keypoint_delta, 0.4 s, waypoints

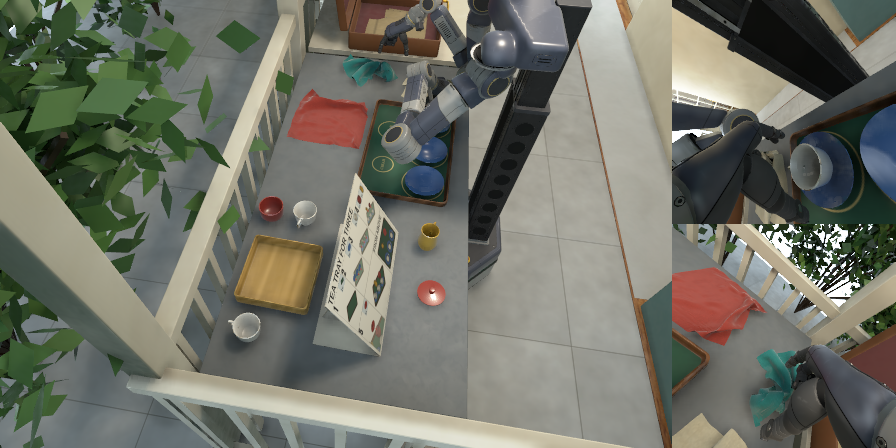R 224 1118 1608, 0 100 0, -99 0 17, 62, tips 15 -6 124, 15 99 125, 6 44 74, -10 40 66, -21 39 60. L 367 1156 1345, -8 94 33, -97 0 -23, 96, tips 15 12 123, 24 -105 124, 7 -106 126, -10 -40 66, -22 -39 60. Base. Camera 1270, 0 82 57, 100 0 0

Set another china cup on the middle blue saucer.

R500500500496500500504500498i500499500m500500499r500500499l499500499 L470490471487497439438498535t500499500i500500500m500500500r500500500l500500499 B500500500
